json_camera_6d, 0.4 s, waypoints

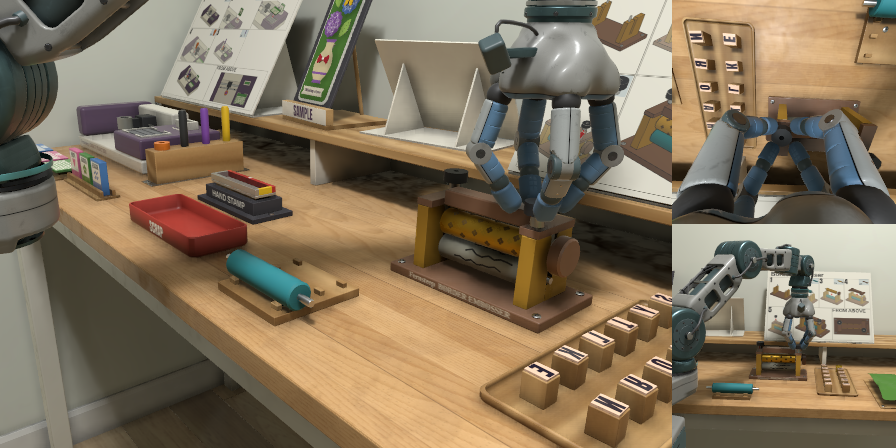R 193 -26 576, -1 95 32, 4 -32 95, 28, tips 0 -24 156, 25 0 156, 0 22 155, -22 0 155. Base. Camera 280, 1 -95 -32
{"arm": {"position": [0.193, -0.026, 0.576], "rotation": [-0.999, -0.021, 0.035, 0.040, -0.316, 0.948], "gripper": 0.028, "thumb": [0.000, -0.024, 0.156], "index": [0.025, 0.000, 0.156], "middle": [0.000, 0.022, 0.155], "ring": [-0.022, 0.000, 0.155]}, "base": [0.000, 0.000, 0.000]}

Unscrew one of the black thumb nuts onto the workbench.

{"arm": {"position": [0.193, -0.026, 0.575], "rotation": [-0.579, -0.264, 0.772, 0.815, -0.178, 0.551], "gripper": 0.025, "thumb": [0.000, -0.021, 0.154], "index": [0.024, 0.000, 0.156], "middle": [0.000, 0.022, 0.155], "ring": [-0.020, 0.000, 0.154]}, "base": [0.000, 0.000, 0.000]}
